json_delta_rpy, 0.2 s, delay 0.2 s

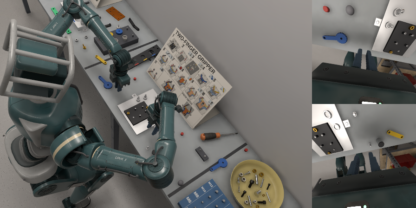R 369 -250 930, -21 0 -98, -2 -100 0, 28. L 367 35 897, -7 0 -100, -2 -100 0, 13. Base. Camera -42 -629 1995, 39 38 -84, 81 -57 13

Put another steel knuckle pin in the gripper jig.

{"right": {"position": {"x": -8.3, "y": -8.6, "z": -21.7}, "rotation": {"roll": -0.2, "pitch": 1.1, "yaw": 0.1}, "grip": 0.18}, "left": {"position": {"x": -4.9, "y": 5.0, "z": 1.6}, "rotation": {"roll": 0.0, "pitch": -0.9, "yaw": 0.0}}}
